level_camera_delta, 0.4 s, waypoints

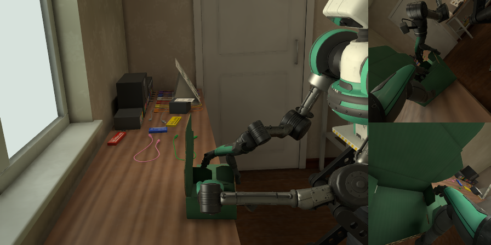R 99 555 1157, -15 98 9, -78 -18 61, 96, tips 15 -25 116, 21 118 116, 5 119 118, -12 120 114, -28 116 94. L 57 567 959, -10 89 45, -19 42 -89, 48, tips 15 -35 125, 21 -102 126, 4 -93 125, -13 -88 122, -27 -78 110. Base. Camera 1371, -1 30 96, 100 5 0

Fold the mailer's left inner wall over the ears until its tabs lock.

R502510501498500495500t499501500i499479507m500500500l500500500 L499502501484497501496t500495500i500498500m501500500r501500500l500499500 B500500500
